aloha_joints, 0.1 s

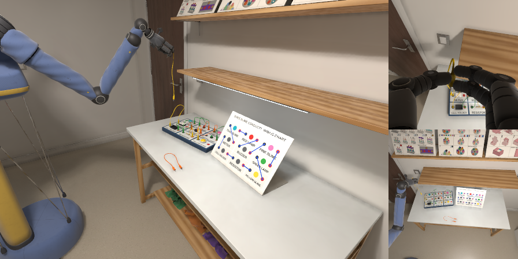R joints 43 6 28 110 4 -102 67, 889 -577 558, 75 -15 -64, -20 -98 0, 2, tips 0 -14 158, 15 10 160, -15 10 160. Torso joints 891. Base. Camera -231 -1591 691, 74 53 -42, 59 -81 1
[0.751, 0.107, 0.494, 1.915, 0.063, -1.787, 1.165, 0.01, 0.000, -0.014, 0.158, 0.015, 0.010, 0.160, -0.015, 0.010, 0.160, 0.891, 0.000, 0.000, 0.000]

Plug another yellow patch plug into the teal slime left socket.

[0.753, 0.104, 0.499, 1.915, 0.063, -1.788, 1.160, 0.00, 0.000, -0.010, 0.156, 0.015, 0.006, 0.158, -0.015, 0.006, 0.158, 0.891, 0.001, 0.004, 0.004]
